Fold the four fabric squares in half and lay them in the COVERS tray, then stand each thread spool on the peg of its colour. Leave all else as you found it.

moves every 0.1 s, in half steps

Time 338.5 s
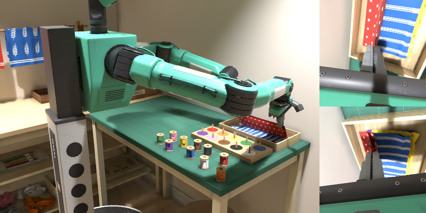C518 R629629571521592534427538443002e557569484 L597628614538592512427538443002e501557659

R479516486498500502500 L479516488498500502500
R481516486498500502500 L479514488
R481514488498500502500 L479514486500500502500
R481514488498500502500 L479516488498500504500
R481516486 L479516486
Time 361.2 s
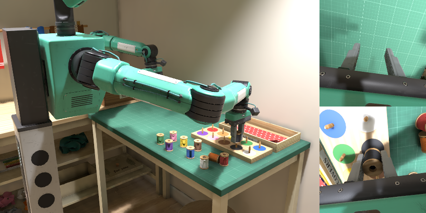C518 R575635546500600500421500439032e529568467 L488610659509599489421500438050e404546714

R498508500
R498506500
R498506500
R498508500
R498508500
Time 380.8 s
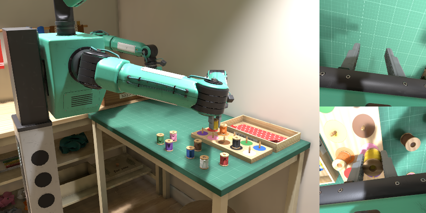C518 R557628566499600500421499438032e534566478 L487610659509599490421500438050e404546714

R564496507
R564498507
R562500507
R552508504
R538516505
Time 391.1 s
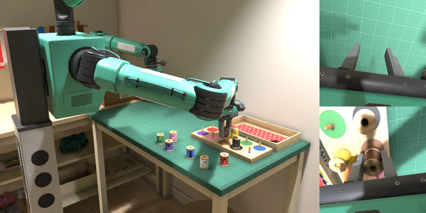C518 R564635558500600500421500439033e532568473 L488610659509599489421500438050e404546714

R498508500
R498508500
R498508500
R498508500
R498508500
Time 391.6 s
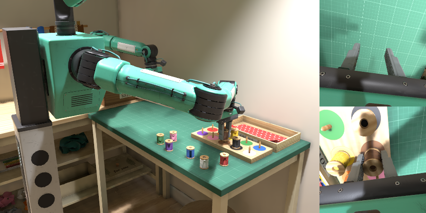C518 R565638559500600500421500439033e532569474 L488610659509599489421500438050e404546714

R498508500
R498508498
R498508498
R498508500
R498508500
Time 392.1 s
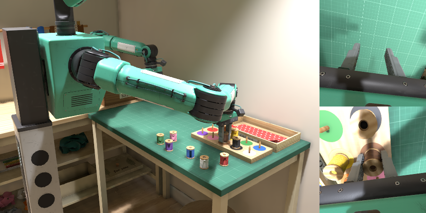C518 R565640558500600500421500439033e531570474 L488610659509599489421500438050e404546714

R498508500
hold
R498498500
hold
hold
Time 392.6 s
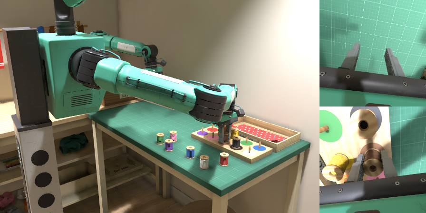C518 R565641558500600500421500439033e531570474 L487610659509599489421500438050e404546714

hold
hold
hold
R498498500500500500514
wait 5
R498490500
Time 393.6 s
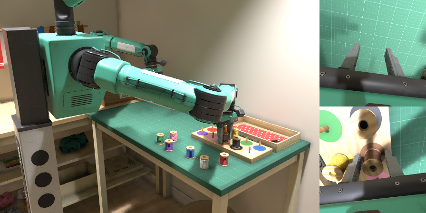C518 R565641558500600500421500439047e531570474 L488610659509599489421500438050e404546714

R498480500
R498470498
R496464498
R496454496
R497448488500498500500
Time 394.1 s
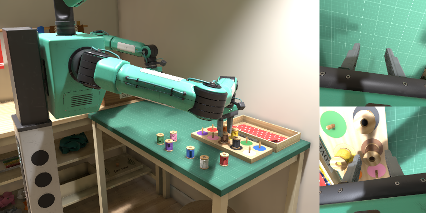C518 R564631558500600500421500439047e531567473 L488610659509599489421500438050e404546714

R493458465
R487474443
R484488428
R484498426
R484504426
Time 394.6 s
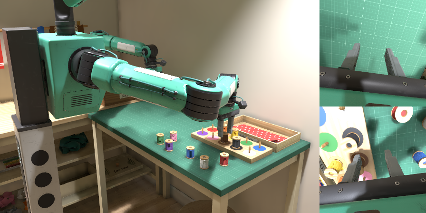C518 R561627542500600500422500438047e525563459 L487610659509599489421500438050e404546714

R484508428
R484512428500500502500
R484516428
R485526435
R487538443
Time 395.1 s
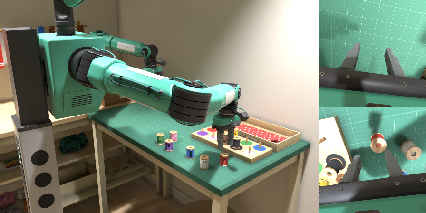C518 R558632523499600500422500438047e515560445 L487610659509599489421500438050e404546714

R491548465
R495550486
R498544498
R498538500
R498528500
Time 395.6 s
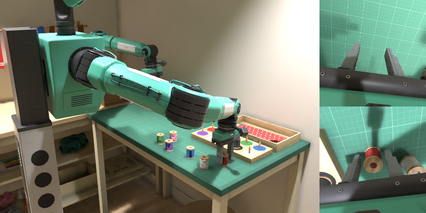C518 R557645520499600500421499438047e514562444 L488610659509599489421500438050e404546714

R496518500
R498508502
hold
R498498500
R498496500500500500477
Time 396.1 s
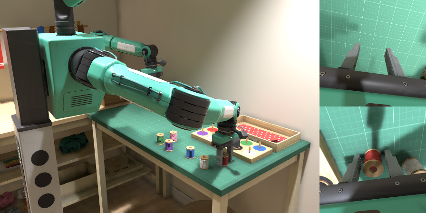C518 R557647520499600500422499438047e514563444 L488610659509599490421500438050e404546714

hold
hold
R498498500
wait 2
R498488500
R498478500
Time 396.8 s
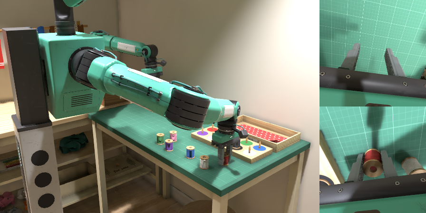C518 R557645520499600500422499438032e514563444 L488610659509599490421500438050e404546714

R498464500
R496454504
R497446514500502498500
R498442528e515490515
R498448544e526494528
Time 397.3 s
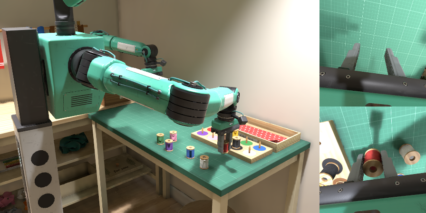C518 R557633524500600500421500439032e514560444 L488610659509599490421500438050e404546714

R497460556498500500500
R497472564
R499478566
R499488568
R499494568
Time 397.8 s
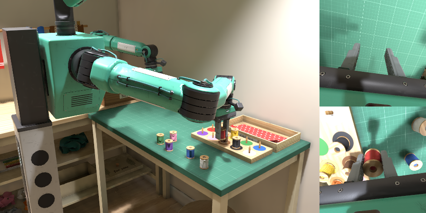C518 R557628541499600500421499439032e523562455 L488610659509599490421500438050e404546714

R498496570
R498496570
R498498570
R499498568
R499498568
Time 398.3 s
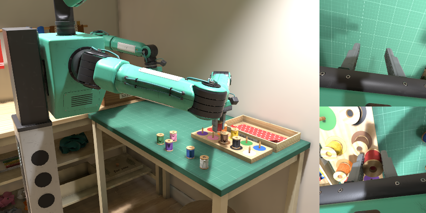C518 R557628559499600500421499439032e531566470 L488610659509599490421500438050e404546714

R499496568
R499496568500500498500
R498498570
R498498570e519502568
R499498568
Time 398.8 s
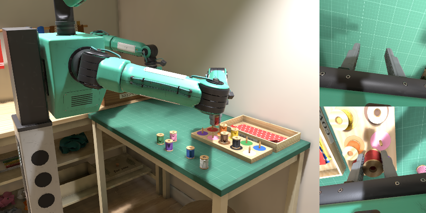C518 R558627578500600500421500439032e536568487 L488610659509599490421500438050e404545714

R499498568
R497500566
R498506554
R499514542
R498516530
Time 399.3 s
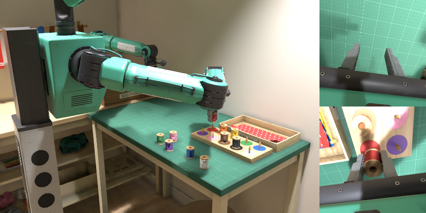C518 R558630593500600499421499439032e538570503 L487610660509599489421500438050e404545714

R498514520
hold
hold
hold
R498498500
hold
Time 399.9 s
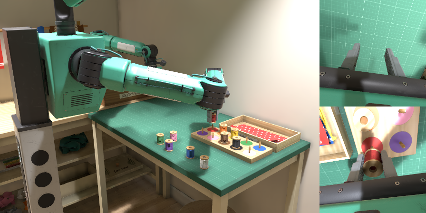C518 R558632595500600500421500439032e538571505 L487610659509599489421500438050e404545714

R500500500
R502504498
R502506496
R500508498
R498508498
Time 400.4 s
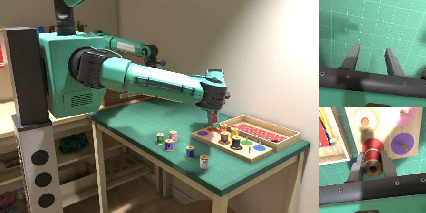C518 R558633595500600500421500439032e538572506 L487610659509599489421500438050e404545714

R498510500
R498510498
R498508498
R498508500
R498508500
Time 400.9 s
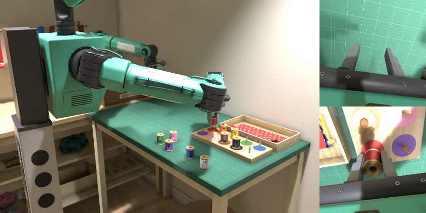C518 R558636595500600500421500439032e538573506 L487610659509599489421500438050e404545714

R498508500
R498508498
R498510498
R498510498
R498508500
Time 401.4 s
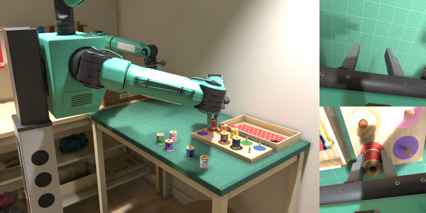C518 R558639595500600500421500439032e538574506 L487610659509599489421500438050e404545714

R498508500
R498508500
R498510498
R498506498
R498502500
R498498500
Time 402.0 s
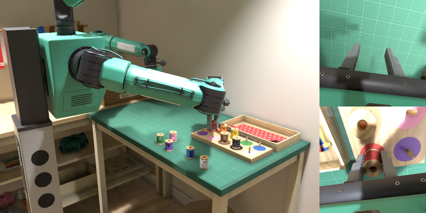C518 R558641595500600500421500439032e537575506 L487610659509599489421500438050e404545714

hold
hold
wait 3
R498498498500500500515
hold
hold
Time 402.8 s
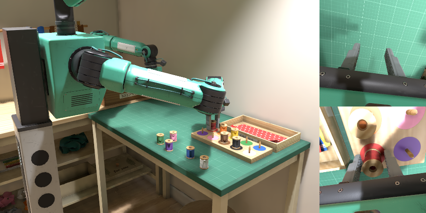C518 R558641595500600500421500439047e537575506 L487610659509599489421500438050e404545714

hold
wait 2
R500490500
R500482500
R498472500
R496466498
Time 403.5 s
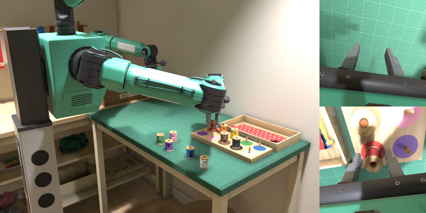C518 R558637595500600500421500439047e538574506 L487610660509599489421500438050e404545714

R496456498
R490450495502500500500
R471456488
R449468480
R438482477
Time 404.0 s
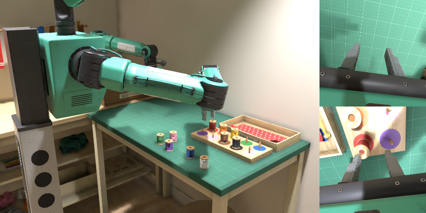C518 R551627592500600501421500439047e538570502 L487610659509599489421500438050e404545714

R434494477
R432500476
R432502474
R432504474
R432504476
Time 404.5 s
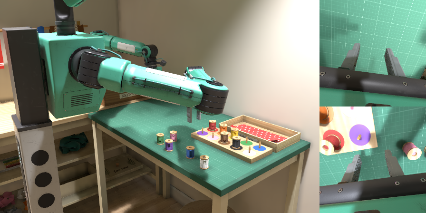C518 R533628586500600501421500439047e537571494 L487610659509599489421500438050e404545714

R432504476
R432506476
R432510474
R434514477
R439526479
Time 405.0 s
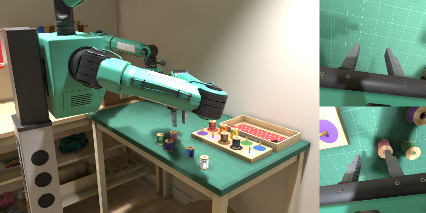C518 R515630580500600501421500439047e535574490 L487610659509599489421500438050e404545714

R449540482
R469548487
R486550495
R496544498
R498536500
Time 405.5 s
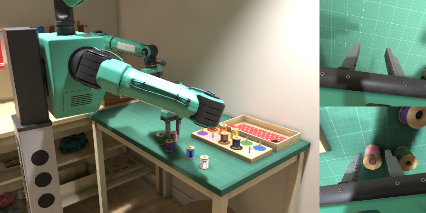C518 R510643578499600500421499439047e533580489 L487610659509599489421500438050e404545714

R498526500
R498518500
R498510500
hold
hold
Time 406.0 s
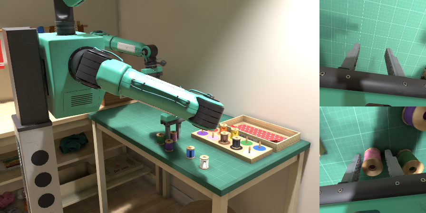C518 R510647578499600500421500439047e533583489 L487610659509599489421500438050e404545714

R500498498500500500477
hold
hold
hold
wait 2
R498488498500500500490
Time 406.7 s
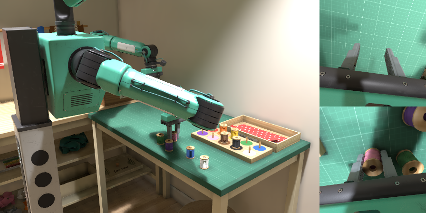C518 R510646578499600500421499439032e533582489 L487610659509599489421500438050e404545714

R498478498e506484502
R498464500
R500456500
R512448497
R527444494
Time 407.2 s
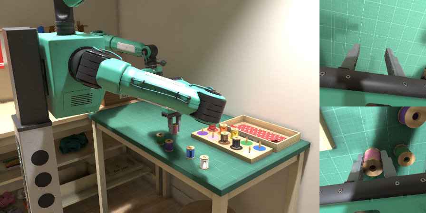C518 R512636577499600500421500439032e534577489 L487610660509599489421500438050e404545714

R541450493
R553460490
R559472491
R563480489
R565490489
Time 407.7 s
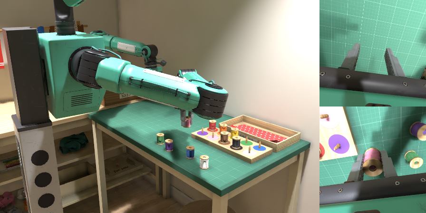C518 R527628575499600500421499439032e535571484 L487610659509599489421500438050e404545714

R567494489
R565498489
R565498489
R565498489
R563498491
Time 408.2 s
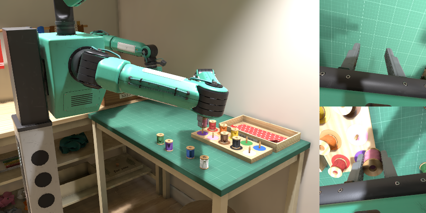C518 R545628572499600500421499439032e534569482 L487610659509599489421500438050e404545714

R553506492
R541516493
R529518494
R518514497
R508506499
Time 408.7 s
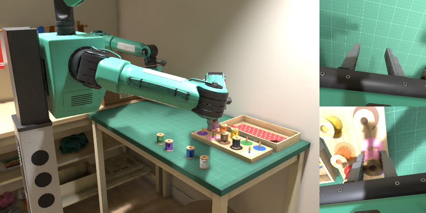C518 R554632571499600500421500439032e534570482 L488610659509599489421500438050e404545714

hold
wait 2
R498500500
R498504500
R498506502
R498506502
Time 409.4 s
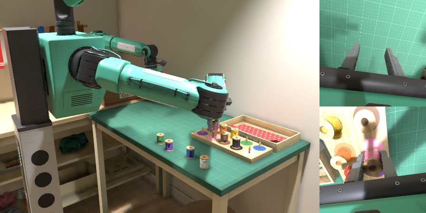C518 R554633571500600500421500439032e534570482 L487610659509599489421500438050e404545714

R498508500
R498508498
R498508500
R498508500
R498508500
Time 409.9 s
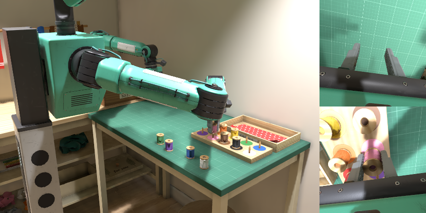C518 R554635572500600500421500439032e534571482 L487610659509599489421500438050e404545714

R498508498
R498508498
R498508498
R498508500
R498508500
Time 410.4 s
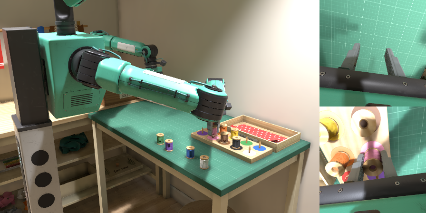C518 R554638571500600500421500439032e534572482 L487610659509599489421500438050e404545714

R498508500
R498508500
R498508500
R498508500
R498506500
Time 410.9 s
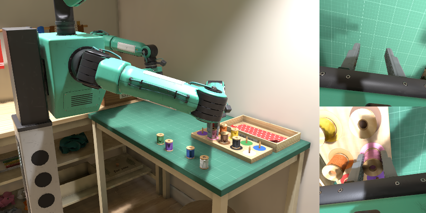C518 R554641572499600500421500439032e534574483 L487610659509599489421500438050e404545714

hold
hold
R498498500
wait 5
R498498498500498500515
hold
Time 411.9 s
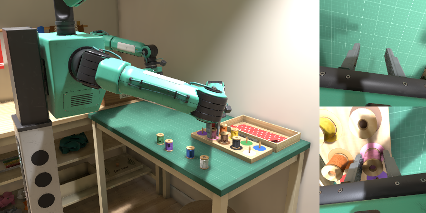C518 R554641571500600500421500438047e534574483 L487610659509599489421500438050e404545714

R498498498500500500500
hold
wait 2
R498490500
R498480500
R498470500
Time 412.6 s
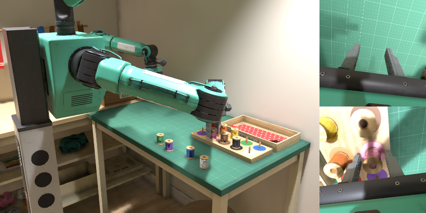C518 R554638571499600500421500438047e534573483 L488610659509599489421500438050e404545714

R498462500
R494452498
R484448497
R460458497
R436474499
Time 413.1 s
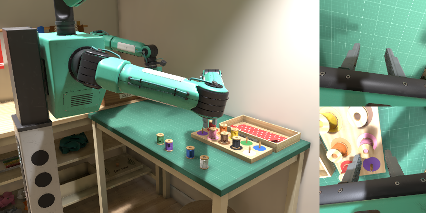C518 R549627571500600500421500438047e534569481 L488610659509599489421500438050e404545714

R422490500
R420498500
R418500499
R420502500
R420502500
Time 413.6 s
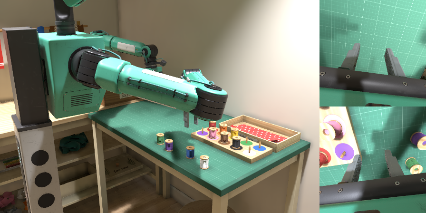C518 R528627571500600500421500438047e533571479 L487610659509599489421500438050e404545714

R420504500
R420504500
R420506498
R420508498e502514520
R420512500e504514524
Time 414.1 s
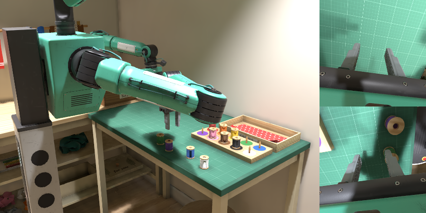C518 R506629571499600500421499438047e533574482 L487610659509599489421500438050e404545714

R426522500
R434534499
R458546499
R480554500
R494550500500500498500
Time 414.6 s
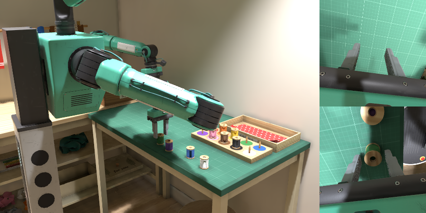C518 R495640571499600500421499438047e532582487 L487610659509599489421500438050e404545714

R498540498
R498530498
R498520500
R498510500
hold
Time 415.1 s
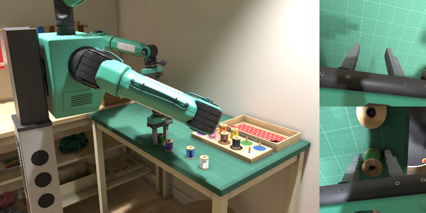C518 R495647571500600500421500438047e531585487 L487610659509599489421500438050e404545714

hold
R498498498500500500477
hold
hold
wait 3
R500490500500500500490
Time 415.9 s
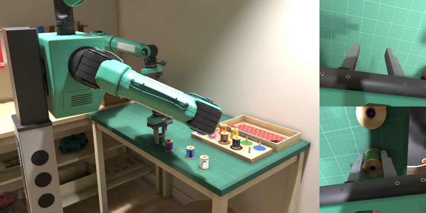C518 R495646571500600500421500438031e531585487 L487610659509599489421500438050e404545714

R500478500
R498466500
R500458498
R512448497
R526444496
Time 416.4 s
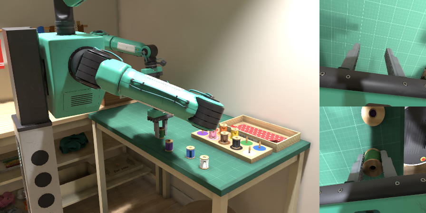C518 R496637571500600500421500438031e532581486 L487610660509599489421500438050e404545714

R541452493
R551460490
R559468489502500500500
R561478489
R563486489500500500500
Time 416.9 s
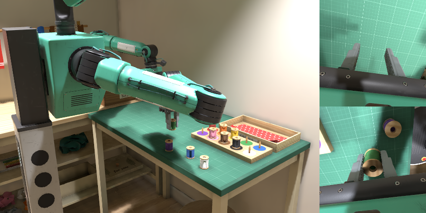C518 R510628568499600501421500438031e532573479 L487610659509599489421500438050e404545714

R565494489
R565498489
R565498487
R563496487e497486486
R563496489e499486488
